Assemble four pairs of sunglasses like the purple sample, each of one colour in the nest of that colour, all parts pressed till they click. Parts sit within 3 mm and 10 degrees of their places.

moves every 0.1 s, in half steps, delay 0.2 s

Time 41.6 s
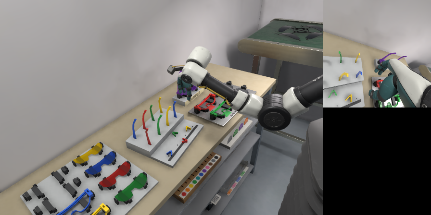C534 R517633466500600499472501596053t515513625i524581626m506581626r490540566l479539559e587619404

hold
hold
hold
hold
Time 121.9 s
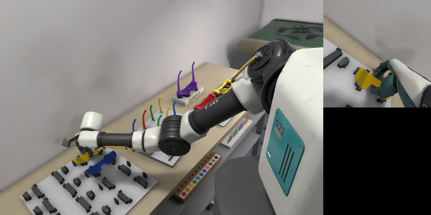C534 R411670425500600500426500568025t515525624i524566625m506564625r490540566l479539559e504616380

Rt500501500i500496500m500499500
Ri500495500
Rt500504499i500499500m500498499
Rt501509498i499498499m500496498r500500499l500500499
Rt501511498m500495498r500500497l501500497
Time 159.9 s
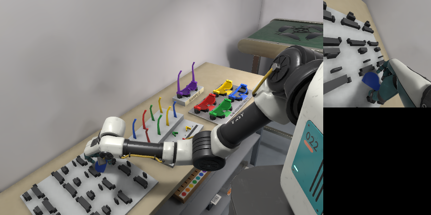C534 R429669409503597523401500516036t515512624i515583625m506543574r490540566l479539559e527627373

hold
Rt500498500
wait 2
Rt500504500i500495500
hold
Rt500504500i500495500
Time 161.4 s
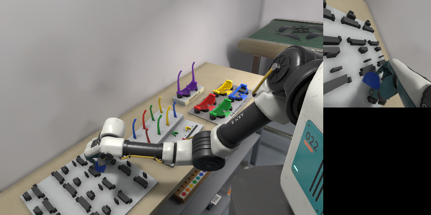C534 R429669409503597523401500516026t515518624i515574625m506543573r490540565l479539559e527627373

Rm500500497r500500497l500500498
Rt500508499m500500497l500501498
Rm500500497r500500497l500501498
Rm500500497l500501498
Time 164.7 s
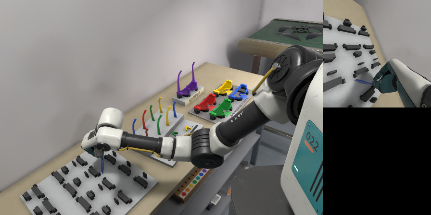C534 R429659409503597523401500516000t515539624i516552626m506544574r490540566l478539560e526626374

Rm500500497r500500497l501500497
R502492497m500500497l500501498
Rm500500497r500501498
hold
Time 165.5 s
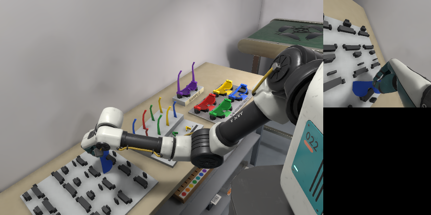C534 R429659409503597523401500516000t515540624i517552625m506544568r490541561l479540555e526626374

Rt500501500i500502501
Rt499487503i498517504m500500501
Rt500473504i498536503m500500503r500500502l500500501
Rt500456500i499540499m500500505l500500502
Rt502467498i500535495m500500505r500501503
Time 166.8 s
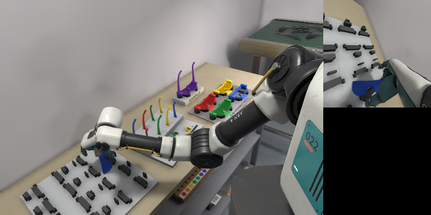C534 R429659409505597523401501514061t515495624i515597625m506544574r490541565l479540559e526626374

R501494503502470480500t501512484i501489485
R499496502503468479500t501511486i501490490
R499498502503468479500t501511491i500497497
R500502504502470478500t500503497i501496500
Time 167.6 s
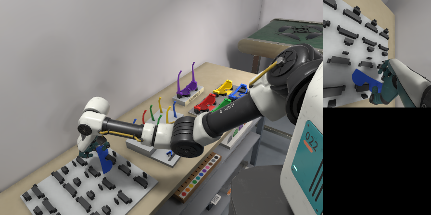C534 R428660412521592532409530473023t516520607i517572608m506544574r490540566l479539559e513615377

Rt500502499i500496499m500500498r500500498l500500498
Rt500500499i500499500m500501500r501500500l500500501
Rt500501500i499501500m500500501l500500501
Rt500501501l500500501
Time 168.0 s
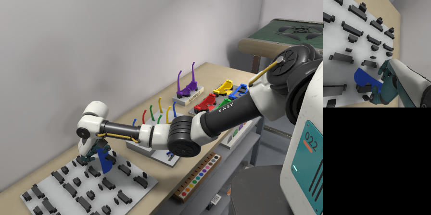C534 R428664412523592532411533470021t516521606i517570607m506543573r490540565l479539559e511614376

hold
Ri500501500
hold
R503500499498500503500
R504508505487504511500
R507516509480508514500
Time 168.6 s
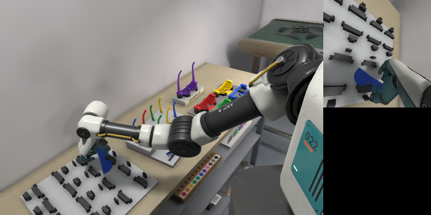C534 R428664412522592532410532470021t516522607i517572607m506543575r491540566l478539560e511614376

R508520510481508512500
R508522507485506510500
R507522504
R504516500
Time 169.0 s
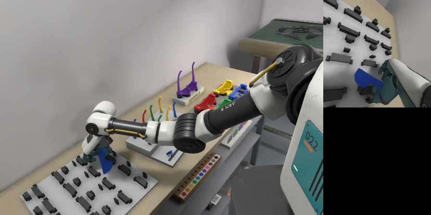C534 R429668414516597520407521471021t516522607i517572607m506543575r491540566l478539560e515615381

R503506499
hold
hold
hold
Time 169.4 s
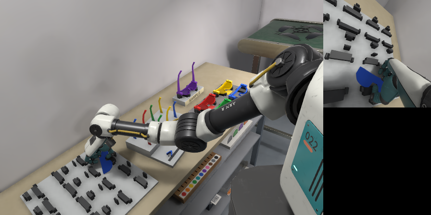C534 R429672414515597517406519471021t516522607i517572607m506543575r491540566l478539560e517616382

hold
R503500499
R503504499
R503504499
R504504498501500503500
hold
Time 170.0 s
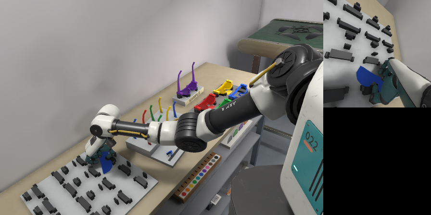C534 R430673414515597517406519471021t516522607i517572607m506543575r491540566l478539560e517616382

R505500499
Rt501500500
hold
hold
Rt501504500i500495500
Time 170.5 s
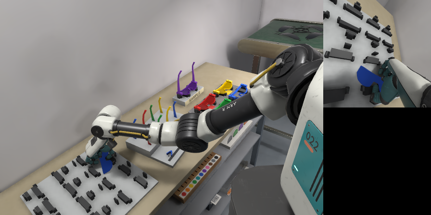C534 R430673414513597518406518471020t516522606i517572607m506543575r491540566l478539560e517616382

hold
Ri501495500
Rt501503501i501495500
Ri501495500
Rt500497501i500495500
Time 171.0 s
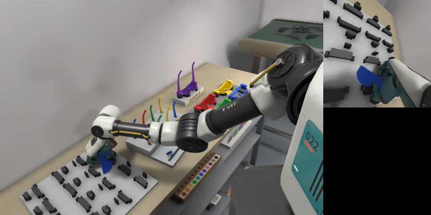C534 R430673414513597518406518471014t517526606i517567607m506543575r491540566l478539560e517616382

Ri500495500
Ri500495500
Ri501495500
Rt500499501i500499500
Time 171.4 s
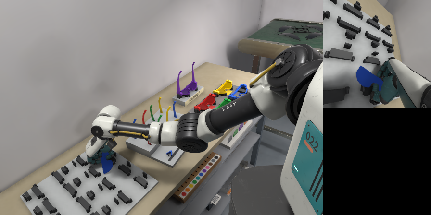C534 R430673414513597518406518471012t517526606i518561608m506543575r491540566l478539560e517616382

Rt500502500i500498499m500500498r499500499l500500499
Rt500504500i500498498m500500497r499500497l501500497
Rt501504500i501496498m500500497
Rt501504499m500500497r500500497
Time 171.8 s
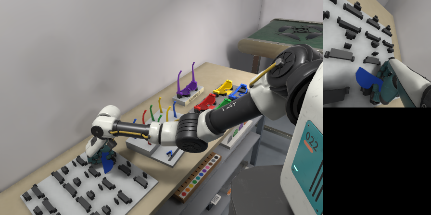C534 R430673414514597518406518471011t517525606i518559608m506543574r490540565l478539559e517616382

Ri501494497m500500497r500500497l501500498
Rt500501500m500500497l501500498
Rm500500497r500500497l500500498
Rm500500497r500501498l500500498
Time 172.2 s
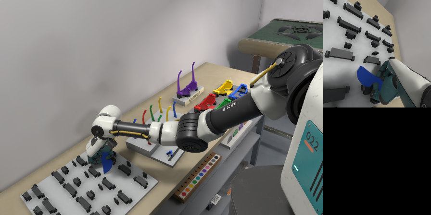C534 R430673415514597518406518471009t518528606i518560609m507543570r490540561l479539556e517616382

hold
Rm500501498r500501499l500501498
hold
R503496499m500501498r500501499
R503490499
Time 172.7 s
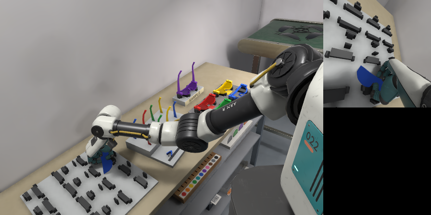C534 R430673414513597518406518471009t517528606i518560609m507544566r490541559l478540553e517616382

R501484498
R502480497
R504478498
R504476498
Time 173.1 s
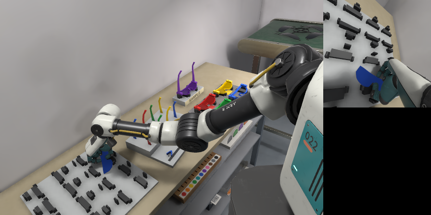C534 R430672414514598518406518471010t518528606i518560609m507545564r490542558l478540552e518616382

R501474498
R501470498
R501474498
hold
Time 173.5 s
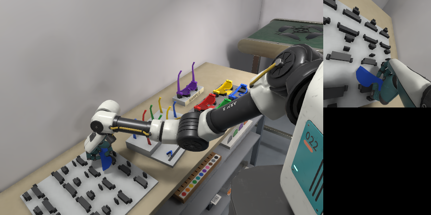C534 R430667415514597518406518471010t518528606i518560609m507545564r490542558l478540552e518616383

R502494497
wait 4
Rt498501499r500501499l500501500
hold
hold
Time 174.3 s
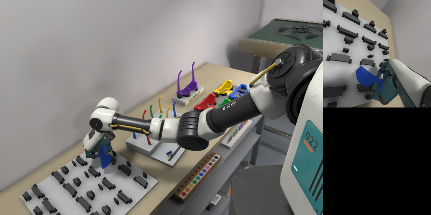C534 R430665414514597518406518471010t518528606i518560609m507545564r490542558l478540552e518616384

R502496497498516508500
R500496496494534518500
R500496496491542523500
R500494496491542523500
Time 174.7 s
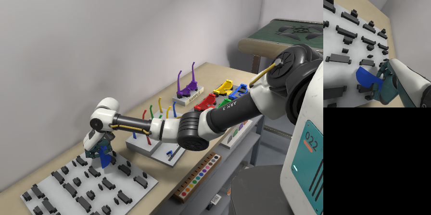C534 R430665414512598516404516476010t517528606i518560609m507545564r490542557l478541552e520617384

R500496496491542523500
R501498494491542523500
R502498492492542521500
R500496493492542521500
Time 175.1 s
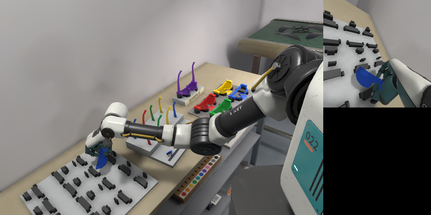C534 R429665413500600508400499506010t517528606i518560609m507545564r490542557l478541552e528623383

R500498493491542523500
R502498492493542524500
R502498492494542522500
R500500493492540521500
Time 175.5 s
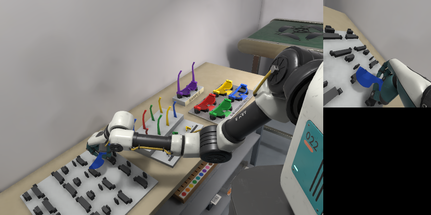C534 R428665412485599503409485538010t517528606i518560609m507545564r490542557l478541552e535628379

R500510496494530515500
R502518497497518510500
R500512496
R501504498
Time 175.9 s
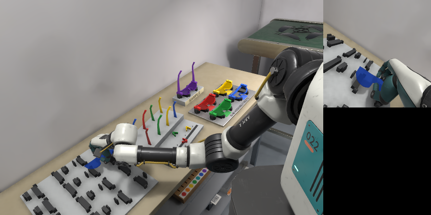C534 R428666411472596504426475562010t517528606i518560609m507545564r490542557l478541552e537631373

R501496498500502500500
hold
hold
hold
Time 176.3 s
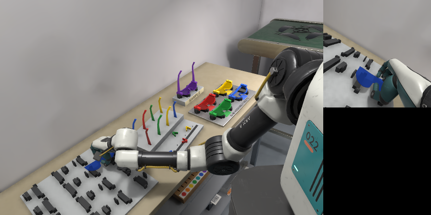C534 R427668411470595505429474565010t517528606i518560609m507545564r490542557l478541552e537632372

hold
R501504498500504500500
R501512498502508501500
R501512498503506499500
R501510498
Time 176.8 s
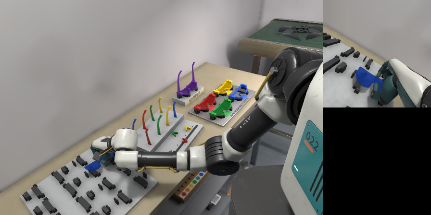C534 R427669411470595505430475566010t517528606i518560609m507545564r490542557l478541552e537632372

R501510498
R501508498
R501504498
hold
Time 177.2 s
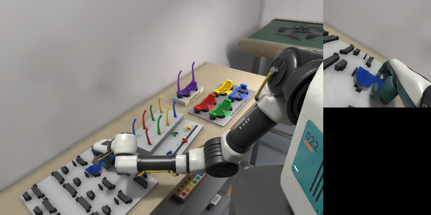C534 R427672411471595507431474568010t517528606i518560609m507545564r490542557l478541552e536632370

hold
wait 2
Rt500501500i501497498
Rt501500500i500499500
Rt500498500i500502500
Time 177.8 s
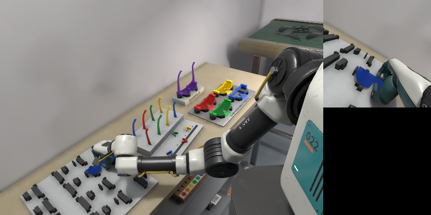C534 R427673411471595507431474568010t517528606i518560609m507545564r490542557l478541552e536632370

Rt499495501i499504500
Rt497491500i498513499m500499503r500500502l500500502
Rt498490500i499511499m500499506r500500503l500500503
Rt499491499i499507499m500499507r500500504l501498505
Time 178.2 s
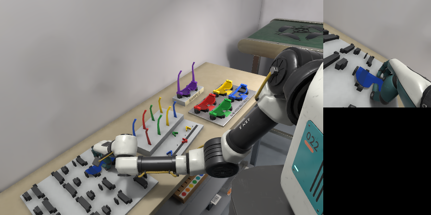C534 R427673411471595507431474568014t517525607i518563609m507545564r490542557l478541552e536632370

Ri500501499m500500506r499500504
Rt501496500m500500504r500497504l500500502
Rr500498504l500500502
Rt502497499
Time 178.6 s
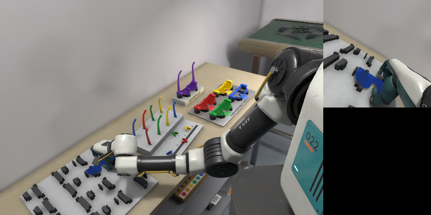C534 R427673411471595507431474568026t515517607i517572608m507543572r490542562l479539557e536632370

Rt502498499m500500501
R502492497r500500501
R502482497t502499499
R501468498499500497500t501502499l500500501
R501460498498500492500t500505499
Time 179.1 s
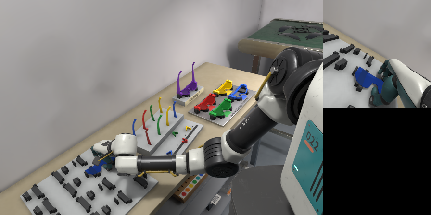C534 R427673411471596507431474568027t517516607i517572607m507543574r490540566l478539559e536632370

R498450496497500482500t499505500
R496446495494498471500
R496446495493496468500
R498452496493496468500
